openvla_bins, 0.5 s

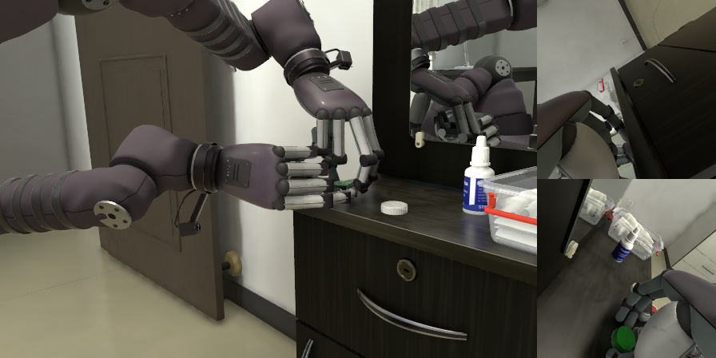R 105 3 672, 7 98 19, 48 13 -87, 34, tips 15 17 140, 24 67 140, 7 65 140, -9 32 70, -22 31 63. L 85 13 644, 91 1 41, -40 -19 90, 29, tips 15 -10 140, 15 -74 141, 7 -35 80, -9 -32 70, -22 -32 62. Camera 789, -4 -98 -21

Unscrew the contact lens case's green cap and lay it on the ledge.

125 128 126 130 137 131 56 129 132 128 128 126 128 128 126 128 128 128 128 127 128 128 127 128 128 128 128 128 65 127 128 128 128 128 128 128 128 128 128 128 128 128 128 128
